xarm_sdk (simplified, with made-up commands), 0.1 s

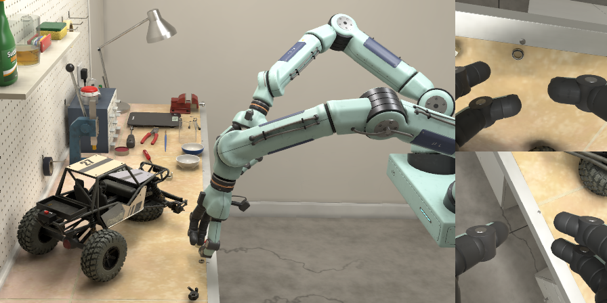R 734 -51 137, 43 45 -79, 86 -48 19, 45, tips 0 -35 177, 15 32 178, -15 33 178. L 833 315 51, 27 2 -96, -20 98 -4, 40, tips 0 27 158, 15 -51 178, -15 -21 160. Camera 874 1725 860, -7 -93 -36, -100 5 4
right.set_servo_cartesian([733.6, -51.3, 137.2, 166.2, -35.9, 68.9])
right.set_gripper_position(249)
right.move_thumb(0.0, -34.6, 177.0)
right.move_index(15.2, 32.2, 177.8)
right.move_middle(-15.2, 33.1, 178.3)
left.set_servo_cartesian([833.3, 314.5, 51.3, -177.8, 15.3, -168.0])
left.set_gripper_position(224)
left.move_thumb(0.0, 26.9, 158.3)
left.move_index(15.2, -50.6, 177.7)
left.move_middle(-15.2, -20.6, 160.0)

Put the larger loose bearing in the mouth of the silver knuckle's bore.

right.set_servo_cartesian([733.6, -51.6, 137.2, 166.2, -35.9, 68.9])
right.set_gripper_position(253)
right.move_thumb(0.0, -34.5, 177.1)
right.move_index(15.2, 32.6, 177.8)
right.move_middle(-15.2, 33.0, 178.4)
left.set_servo_cartesian([834.1, 309.5, 47.0, -177.5, 12.4, -166.9])
left.set_gripper_position(203)
left.move_thumb(0.0, 22.0, 158.3)
left.move_index(15.2, -50.7, 177.6)
left.move_middle(-15.2, -20.5, 160.0)
